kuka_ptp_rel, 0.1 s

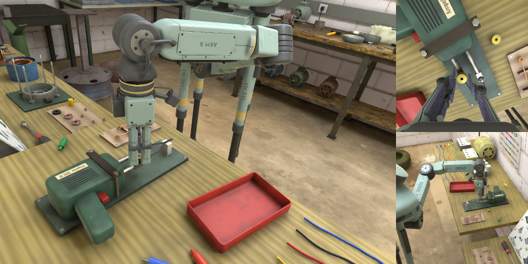R joints -46 115 87 88 65 93 -171, 761 -10 972, 0 0 -100, -79 -62 0, 27. Torso joints 610. Camera 1180 226 1336, -82 -21 -53, -31 95 11

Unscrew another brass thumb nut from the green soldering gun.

PTP_REL {A1 -0.05, A2 -0.48, A3 -0.46, A4 0.06, A5 0.48, A6 0.38, A7 4.04}
GRIP(34.5)
